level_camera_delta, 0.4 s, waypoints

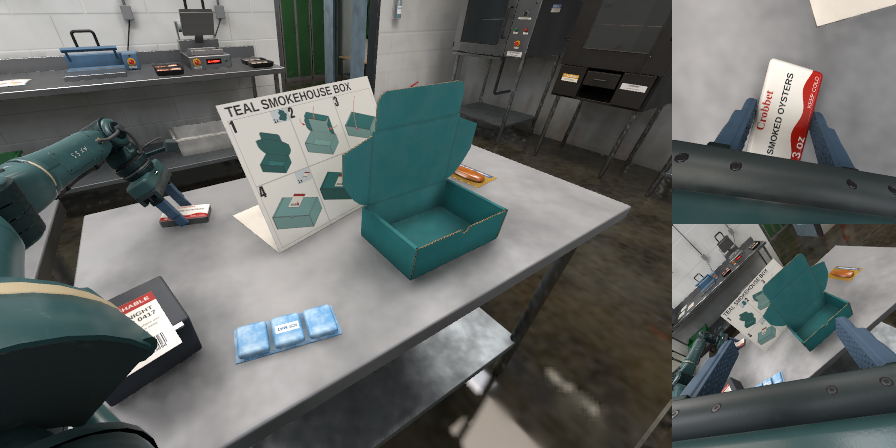R 259 5 145, -22 31 92, 94 33 11, 110. L -357 393 597, 43 90 11, 25 0 -97, 59. Base. Head 31 36. Camera 412, 0 58 81, 100 0 0

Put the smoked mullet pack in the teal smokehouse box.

L500489500500500500488 B500500500
